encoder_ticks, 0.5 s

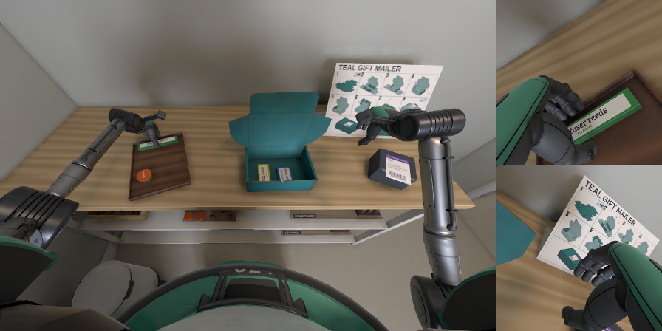R joints 10 26 7 122 14 -78 19, 509 -337 198, 26 -5 -97, 94 -21 26, 45, tips 15 17 124, 21 77 126, 5 77 125, -13 77 121, -28 79 109. L joints 40 40 -28 63 31 -55 29, 616 433 35, 0 -1 -100, -93 -37 1, 46, tips 15 -16 124, 21 -77 125, 4 -78 125, -13 -77 122, -27 -80 109. Torso joints 313. Base. Head 2 50. Camera 102 3 560, 60 3 -80, 4 -100 0
2157,2345,2130,3437,2210,1157,2259,45,15,17,124,21,77,126,5,77,125,-13,77,121,-28,79,109,2501,2504,1724,2762,2404,1426,2378,46,15,-16,124,21,-77,125,4,-78,125,-13,-77,122,-27,-80,109,313,0,0,2048,2076,2617

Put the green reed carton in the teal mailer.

2159,2344,2127,3435,2209,1156,2260,44,15,17,124,21,77,125,5,77,125,-13,77,121,-28,79,109,2503,2485,1720,2721,2395,1458,2374,46,15,-16,124,21,-78,125,4,-78,126,-13,-78,122,-27,-80,109,313,0,0,2048,2077,2617
